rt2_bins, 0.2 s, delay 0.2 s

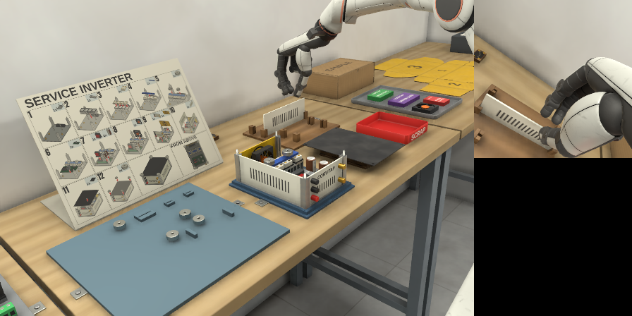R 791 -346 116, 11 -1 -99, 99 -11 11, 14, tips 22 49 177, 34 84 178, 9 84 178, -14 57 94, -30 55 85. Base. Camera 58 753 512, 60 -68 -42, -77 -64 -7

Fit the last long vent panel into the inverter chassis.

0 130 131 124 128 128 128 229 128 128 128 128 128 128 128 128 128 128 128 128 128 128 128 128 128 128
